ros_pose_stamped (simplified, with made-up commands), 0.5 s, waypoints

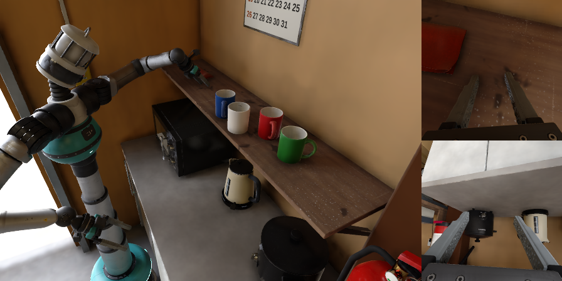R 307 -209 181, 74 29 -61, -36 93 1, 80. L 384 537 517, 38 55 -75, 88 -47 9, 46. Camera 790 -709 1055, -23 79 -57, 96 29 0
right_pose: {position: {x: 0.3068, y: -0.2093, z: 0.1807}, orientation: {x: -0.161, y: 0.882, z: 0.085, w: 0.435}}
right_gripper: {position: 0.0800}
left_pose: {position: {x: 0.3840, y: 0.5371, z: 0.5171}, orientation: {x: -0.794, y: -0.493, z: -0.325, w: 0.144}}
left_gripper: {position: 0.0460}

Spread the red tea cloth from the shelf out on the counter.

right_pose: {position: {x: 0.3059, y: -0.2033, z: 0.1822}, orientation: {x: -0.163, y: 0.882, z: 0.083, w: 0.434}}
left_pose: {position: {x: 0.2866, y: 0.6316, z: 0.5226}, orientation: {x: -0.668, y: -0.596, z: -0.334, w: 0.295}}
left_gripper: {position: 0.0489}
